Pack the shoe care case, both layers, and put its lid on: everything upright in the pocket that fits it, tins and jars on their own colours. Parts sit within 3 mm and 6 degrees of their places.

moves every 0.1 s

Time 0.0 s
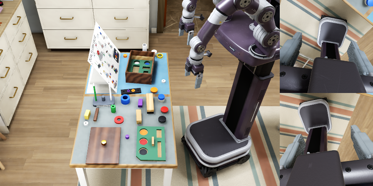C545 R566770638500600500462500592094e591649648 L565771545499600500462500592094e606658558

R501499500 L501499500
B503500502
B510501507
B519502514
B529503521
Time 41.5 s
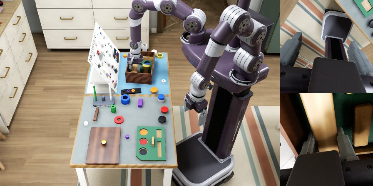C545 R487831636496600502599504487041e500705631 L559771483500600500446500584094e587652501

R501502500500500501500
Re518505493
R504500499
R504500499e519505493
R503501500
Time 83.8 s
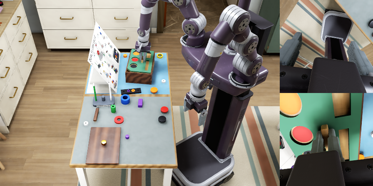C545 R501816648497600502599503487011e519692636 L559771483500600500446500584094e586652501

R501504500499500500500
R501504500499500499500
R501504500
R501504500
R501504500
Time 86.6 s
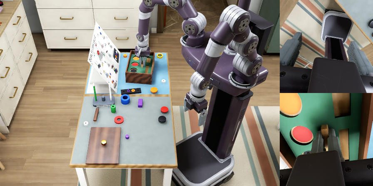C545 R500825648500600500599500487011e515701638 L559771483500600500446500584094e587652501

R501500500500500500510
R502499500500500500506
R502489499500500499500
R502476498
R503463492500499500500
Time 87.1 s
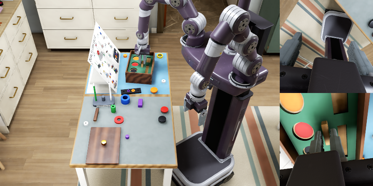C545 R501819647500600501599500487017e516697637 L559771483500600500446500584094e586652501

R507456484500498500540
R512459470500497500540
R516469458500497500539
R519482450499496500500
R520491446499496499500
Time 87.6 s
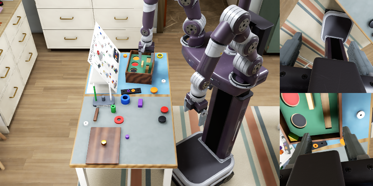C545 R507804628500600501600500493063e522679624 L559771483500600500446500584094e586652501

R521496445499496499500
R521499445499496500500e507497458 Le500500500
R521500445500496500500e500498456 Le500500500
R522499445500496500500e494498452 Le500500500
R520498445499496500500e501498449
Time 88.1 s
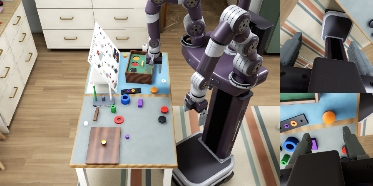C545 R517803599500600501600500500063e520677601 L559771483500600500446500584094e586652501

R519499445498497500500
R521503446498497499500
R521506447498496500500
R519512448499496500500
R518519450499496500500
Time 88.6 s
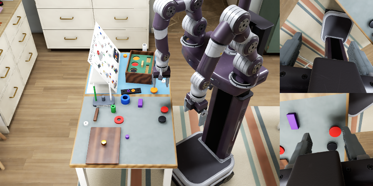C545 R527807571500600501600500507063e527679574 L559771483500600500446500584094e586652501

R517529455498496499500
R514537462498497499500
R510540474499497499500
R506538486499498500500
R503530494
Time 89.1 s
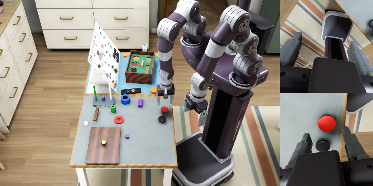C545 R532825556501600500599499512063e531697555 L559771483500600500446500584094e586652501

R502522499
R501514500499499500500
R501508501
hold
hold
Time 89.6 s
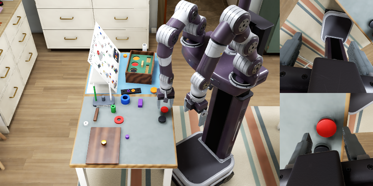C545 R533831555501600499599499513063e530705553 L559771483500600500446500584094e586652501

hold
hold
hold
R500500502
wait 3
R501508501
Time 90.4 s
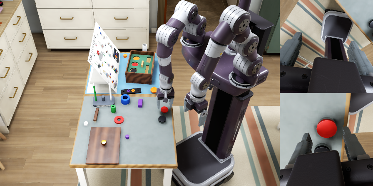C545 R532831556501600499599499513063e530705553 L559771483500600500446500584094e586652501

R501516501
R501518501
R501515501
R501510501
R501505501
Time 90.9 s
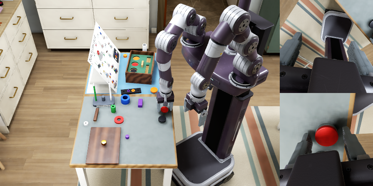C545 R533839556501600499599499513063e529713552 L559771483500600500446500584094e586652501

R500502500
hold
hold
R501499501500500500474
hold
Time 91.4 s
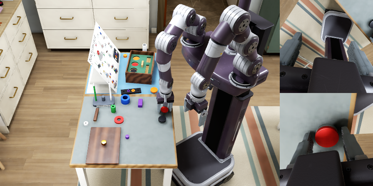C545 R533840556501600499599499513045e529713552 L559771483500600500446500584094e586652501

hold
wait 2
R500499501500500500504
Re503500504
R501498500e506498507
R501489501e506489508
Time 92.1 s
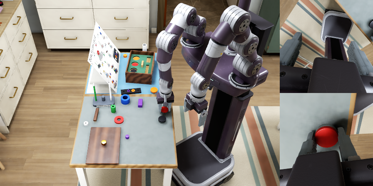C545 R533839556501600499599499513044e530713553 L559771483500600500446500584094e587652501

R500477502500499500500
R498464506500497500500
R495456513500494500500
R490454523500492500500
R486458534500490500500
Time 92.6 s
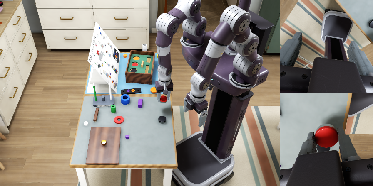C545 R529819563501600498598500522044e530695562 L560771483500600500446500584094e586652501

R481467543501489500500
R478477548501489501500
R477486551501489501500e493487553 Le500500501
R477491551501489501500e497493552
R476495551502488500500
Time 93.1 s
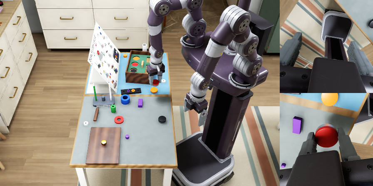C545 R518810588500600498591501541044e523684588 L559771483500600500446500584094e587652501

R475497552502488500500
R474498553501488501500
R474498553501489501500
R473498554501488500500
R474498553501488500500
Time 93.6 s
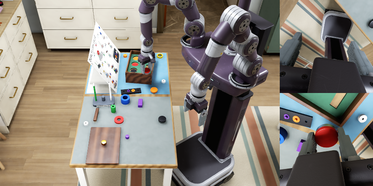C545 R505810615500600499581500559044e513684612 L559771483500600500446500584094e587652501

R477499547501490500500
R480500541501491501500
R482501537501492501500
R485502533502493500500
R487503530502494500500
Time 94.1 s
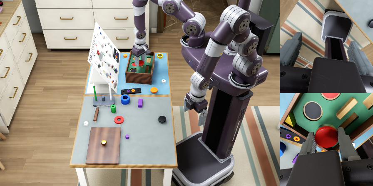C545 R496811635500600501571499570044e505685630 L559771483500600500446500584094e587652501

R488502527501494500500
R488503526500494500500e502507516 Le499500499
R485507529500494500500
R485513531499493500500
R488513525499494500500
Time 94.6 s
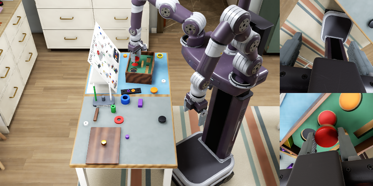C545 R489815649501600500563500577044e505690639 L559771483500600500446500584094e587652501

R495516513500496500500
R499512504
R501507500
hold
hold
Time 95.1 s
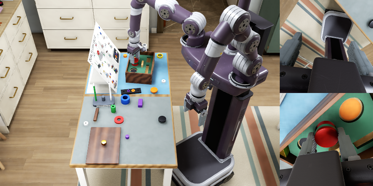C545 R488820651501600500561499579044e504696642 L559771483500600500446500584094e587652501

hold
hold
hold
hold
R502499498
R502498498
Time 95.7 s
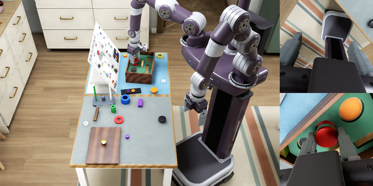C545 R488820651501600500561499579044e504696641 L559771483500600500446500584094e587652501

hold
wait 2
R502500500
R502502500499500500500
R501503499498500499500
R501504499497500499500
